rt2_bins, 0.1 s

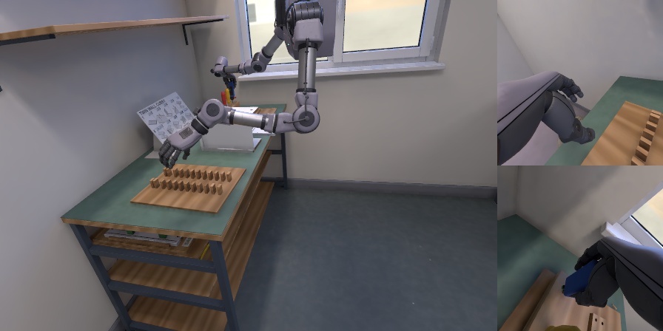R 446 -736 987, 0 -1 -100, -25 -97 1, 38, tips 0 16 122, 22 67 125, 5 72 126, -14 78 122, -31 63 110. L 540 433 1014, 42 -13 -90, -71 -66 -24, 65, tips 15 -6 124, 24 -87 125, 5 -87 125, -14 -86 122, -36 -87 109. Base. Camera 216 1293 1417, 7 -88 -47, -99 -2 -11

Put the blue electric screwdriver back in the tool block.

0 128 128 128 128 128 128 145 128 126 129 128 130 128 128 130 128 128 130 128 127 130 128 128 128 128 128 128 128 82 128 128 128 128 128 128 128 128 128 128 128 128 128 128 128 128 128 128
